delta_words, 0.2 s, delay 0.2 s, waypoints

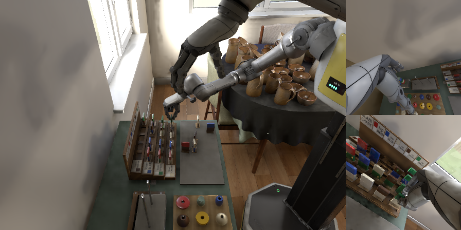R -35 797 944, -3 100 -1, -100 -3 -1, 0, tips 17 40 134, 17 59 136, 7 49 68, -11 47 60. L 53 290 489, 0 100 0, 91 0 41, 104, tips 9 10 133, 25 -112 135, 6 -113 135, -11 -113 131. Base. Camera 888, -2 64 77, 100 3 0

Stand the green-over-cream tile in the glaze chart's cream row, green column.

R down 8 cw 1 open 1t501513495i502486495m500499500r500499500 L right 0 tipaway 0 B501500500
